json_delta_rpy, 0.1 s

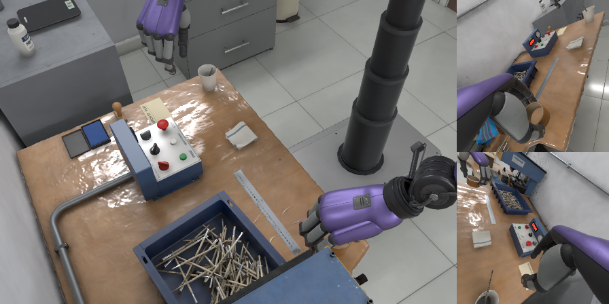R 684 -285 210, 0 0 -100, 76 64 0, 36, tips 26 38 218, 27 125 219, 11 77 130, -17 71 115, -37 69 104. L 582 434 85, 0 0 -100, -82 57 -1, 71, tips 26 -32 217, 36 -130 219, 7 -130 219, -21 -125 213, -48 -129 191. Camera 1043 774 1129, -27 -55 -79, -87 50 -5

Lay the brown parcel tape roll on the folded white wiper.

{"left": {"position": {"x": 1.0, "y": -20.8, "z": 2.1}, "grip": 0.34}}
